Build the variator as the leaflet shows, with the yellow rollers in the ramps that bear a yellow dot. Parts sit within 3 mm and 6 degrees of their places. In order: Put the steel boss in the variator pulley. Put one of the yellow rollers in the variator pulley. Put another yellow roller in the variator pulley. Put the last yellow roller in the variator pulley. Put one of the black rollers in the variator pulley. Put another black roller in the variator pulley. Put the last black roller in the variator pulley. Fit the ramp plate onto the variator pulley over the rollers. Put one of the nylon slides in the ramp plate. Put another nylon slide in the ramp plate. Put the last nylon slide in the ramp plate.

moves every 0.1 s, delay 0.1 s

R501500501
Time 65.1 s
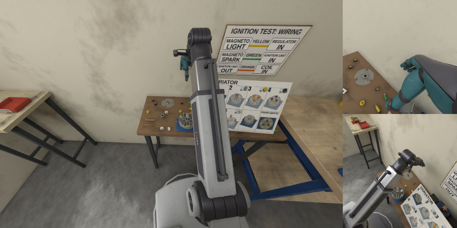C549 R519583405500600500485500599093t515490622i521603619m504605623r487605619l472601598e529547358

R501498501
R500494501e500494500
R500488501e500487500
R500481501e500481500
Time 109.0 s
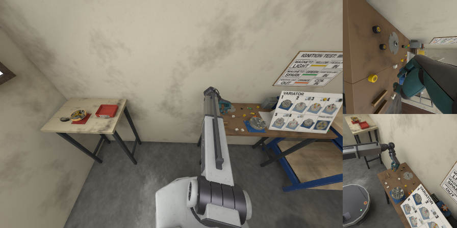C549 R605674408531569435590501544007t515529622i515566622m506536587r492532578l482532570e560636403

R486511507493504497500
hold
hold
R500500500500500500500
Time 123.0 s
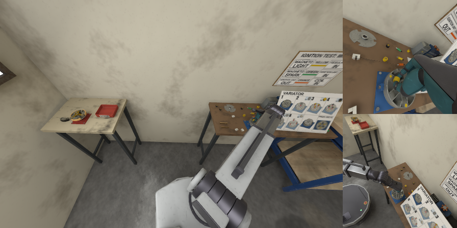C548 R661671386498600497555504584000t515536622i516563622m507533576r492529570l483531561e631619346

Rt500498500i500501500r500500501
Rr501500500
Rt500497500i500502500r500500499
Rt500495500i500503501m500501503r500501502l500500502
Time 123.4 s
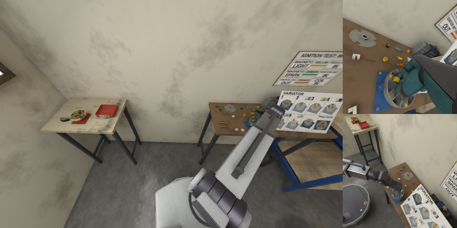C548 R661671386498600497555504584000t515534622i516564622m507533576r492529571l483531562e631619347

Rt500494500i499504501r500501503
Rm500501503r500502505l500500502
Ri499501500m500501503r500501503l500500502
Rm500501503r499501504l500501506
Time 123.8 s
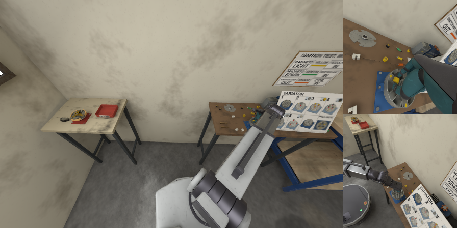C548 R661671386498600497555504584007t515528622i515568623m507534579r492530574l483531564e631619347

Rm500501503l500501506
R499493504499500498500m500501503l500501505
R497481510498499495500m500501503
R494479523494496487500m500501505l500501502
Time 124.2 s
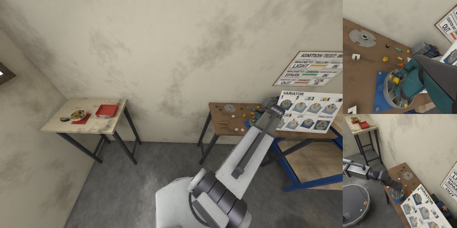C548 R661670387499600496555504584008t515528622i515568623m507535582r491531578l482532569e631618347

R491490538489492476500
R489507546485490469500
R488525546484489467500
R489533539487490470500
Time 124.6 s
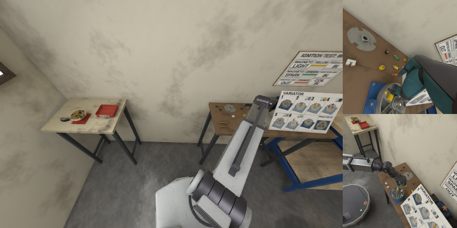C548 R659666400530594483547501588009t515528622i515568623m507536586r491531578l482532570e618617363

R492531527491492478500
R495523515494495486500
hold
R499503501499499498500
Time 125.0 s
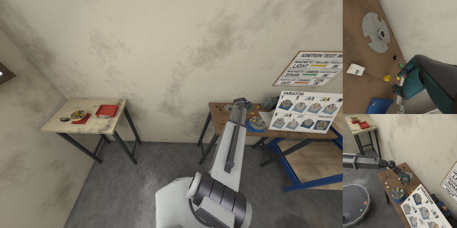C549 R657678412562575475537500593009t515528622i515568623m507536587r491531578l482532570e606634376

hold
hold
hold
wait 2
R500509501
